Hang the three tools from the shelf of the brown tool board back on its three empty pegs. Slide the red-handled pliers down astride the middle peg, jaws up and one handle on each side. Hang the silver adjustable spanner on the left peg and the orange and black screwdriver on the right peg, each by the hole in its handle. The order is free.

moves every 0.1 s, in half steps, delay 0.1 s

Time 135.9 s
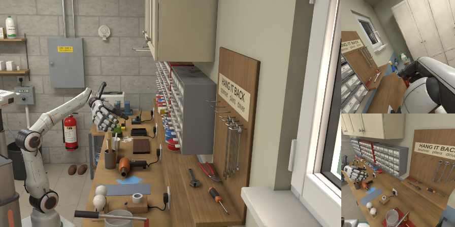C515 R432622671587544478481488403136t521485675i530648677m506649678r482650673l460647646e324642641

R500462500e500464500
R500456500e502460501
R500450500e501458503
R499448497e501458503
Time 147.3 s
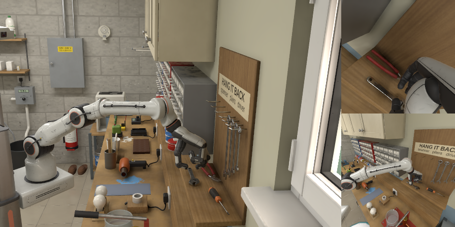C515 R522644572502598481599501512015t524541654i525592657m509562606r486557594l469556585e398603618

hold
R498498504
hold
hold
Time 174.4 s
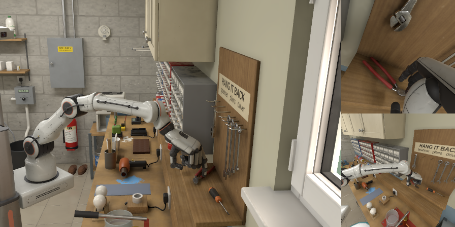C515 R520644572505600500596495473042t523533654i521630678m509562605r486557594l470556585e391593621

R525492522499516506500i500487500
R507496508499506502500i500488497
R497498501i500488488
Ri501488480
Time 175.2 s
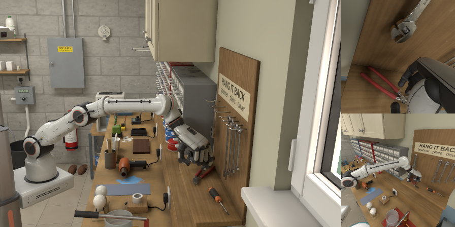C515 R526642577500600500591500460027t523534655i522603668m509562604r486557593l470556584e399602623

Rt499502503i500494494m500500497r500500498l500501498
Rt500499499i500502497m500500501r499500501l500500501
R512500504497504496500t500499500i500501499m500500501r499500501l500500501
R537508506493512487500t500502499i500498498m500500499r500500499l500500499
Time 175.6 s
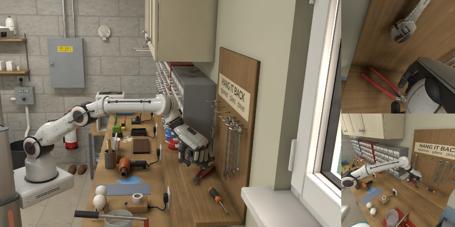C515 R526642577500600500591499460023t523535657i523598660m509562602r486557591l470556582e399602623

R542510510494514486500t500498500i500501500m500500501r500500501l500500501
R523504508496506491500t501503499i501497498m500500499r500500499l500500499
R504498502t501506496i501494495m500500496r500501496l501501496
R496498500499500497500t500498499i500502498m500500501r500500501l501500501
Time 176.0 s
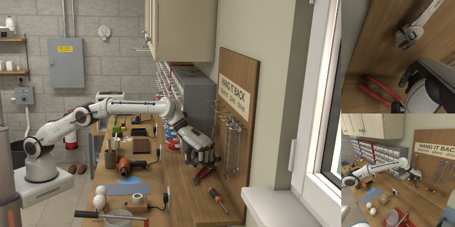C515 R533644578507600496588492453025t523534656i523599658m509561604r486557593l469556584e401603626

Rm500500503
Rt500494501r500500503
Rr500500501
hold
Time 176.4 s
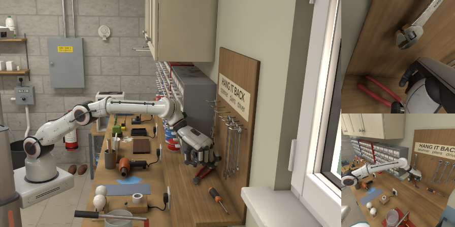C515 R533644578508600496588490453027t523533654i523601656m509561605r486557593l470556585e400601626

hold
R497502501
R498506499500502500500
R498510499
R497510501
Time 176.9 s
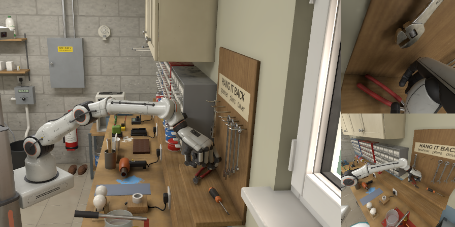C515 R533645577508600496588491453028t523532655i523601656m509562606r486557594l470556585e400601626

R497508501
R497508501
R497510501
R497510501
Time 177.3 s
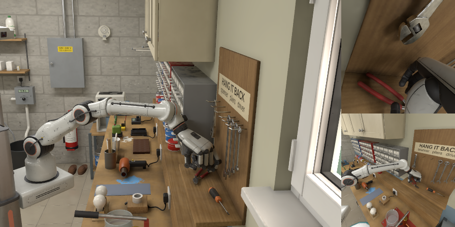C515 R533648577508600496588491453028t523532655i523601656m509562606r486557594l470556585e400601626

R497508501
R497508501500502500500
R497508501
R497510501
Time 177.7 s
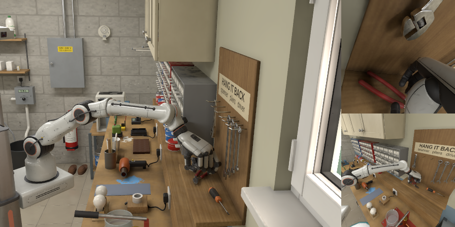C515 R533650577508600496587491452028t523532655i523601656m509562606r486557594l470556585e399601626

R497508501
R497508501
R497508501
R496510503
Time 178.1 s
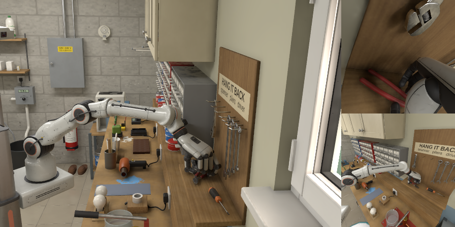C515 R533653577508600496587491452028t523532654i523601656m509562606r486557594l470556585e399600626

R497498501
hold
hold
hold
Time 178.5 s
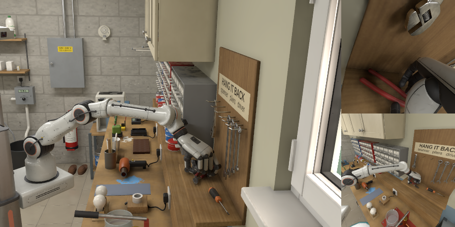C515 R533653577508600496587491452028t523533654i523601656m509562606r486557594l470556585e399600626

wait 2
Rt501507500i501496500
Ri501495500
hold
Rt500499500i500495500
Ri500496500
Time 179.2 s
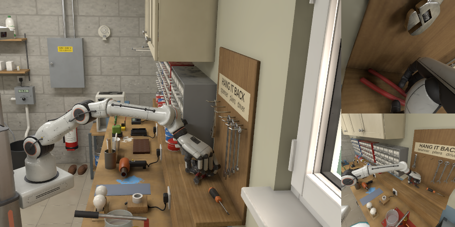C515 R533653577508600496587491452020t524538654i524597656m509562606r486557594l470556585e399600626

Rt500498500i499500500
R497502501t500504499i500497498m500500498r500500498l500500498
Rt501508498i501493497m500499495r500500496l500500496
R497504501t501510497i502491496r500500496l501500496
Ri501492497m500500495r500500496l501501496
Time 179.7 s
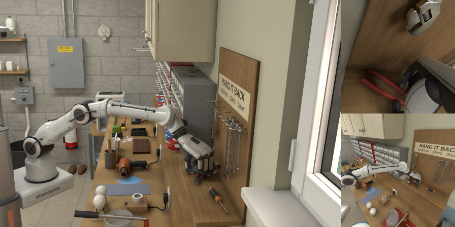C515 R533653577508600496587491452018t524538654i524594655m509561602r486557591l470556582e399600626

Rt501509498i502491497m500500495r500500496l501501496
Rt501509498r500500496
Rm500500496r500501496l500501497
R499504502m500500496r500501496l500501497
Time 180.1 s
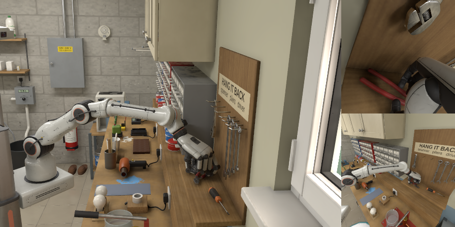C515 R533653577508600496587491452017t524539654i525594655m509561597r486557586l470557578e399600626

hold
Rm500500496r499501496l500501497
hold
R497498501m500501497r499502498l500501498
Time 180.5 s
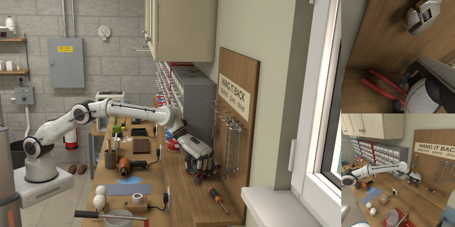C515 R533653577508600496587491452017t524539654i525594655m509561592r486558582l469558574e399600626

R495494502
R493488501m500502498r500502499l500501499
R488480501
R482470500t501510497i501489496m500502499r500502499
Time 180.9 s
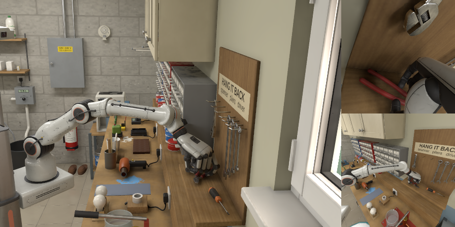C515 R533652577508600496587491452018t524539654i525594656m509563589r486560580l469559573e399600626

R476462499
R475458487494498499500
R479462462480496494500
R486466445469494491500
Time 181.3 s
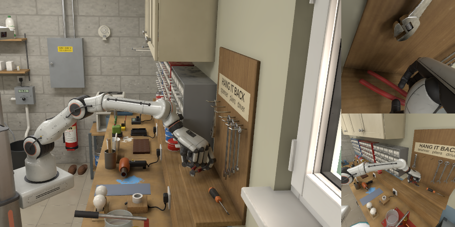C515 R528644574509599492588488453019t524539654i524593656m509564589r486561580l469560572e395595627

R487464442465492489500
R488462449465490489500
R485460456465488489500
R484460465465486489500
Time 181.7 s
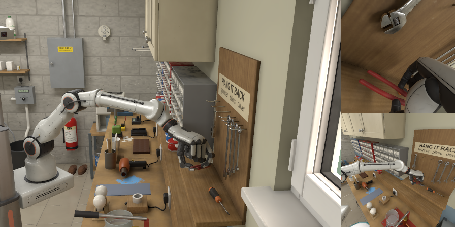C515 R526637561518593468589470465019t524539654i524593656m509564589r486561580l469560572e388587628

R483460471467484490500
R483462480469482491500
R481462485469480491500
R481464493471480492500
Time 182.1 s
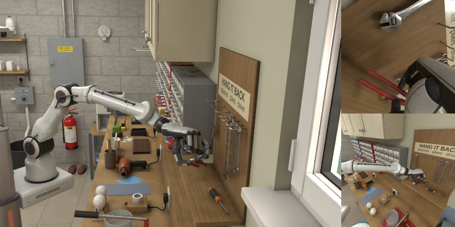C515 R524628554531580449589457485019t524539654i524593656m509564589r486561580l469560572e380581629

R480466499472478492500
R478468502472476492500
R474468507474476493500
R475472514476476494500
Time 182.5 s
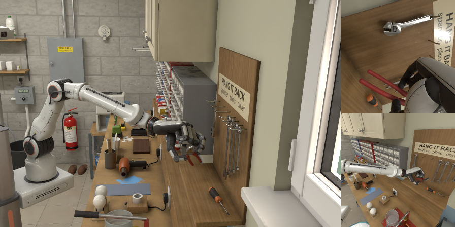C515 R520619552545565438586451511019t524539654i524593656m509564589r486561580l469560572e372575630

R476474517476474494500
R475476518477474492500
R474472516475474492500
R477470518474474493500
